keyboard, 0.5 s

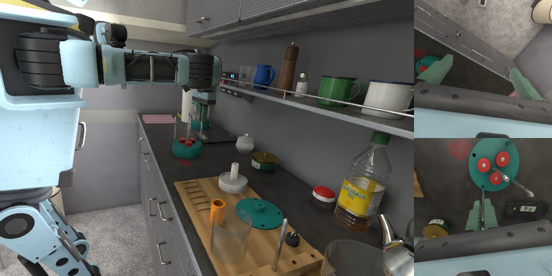R -3 231 937, 0 100 0, -62 0 78, 7. L -384 115 979, 0 100 0, -66 0 75, 110. Base. Camera 402, 3 32 95, 100 -8 0

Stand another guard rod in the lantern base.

R> f8 x7
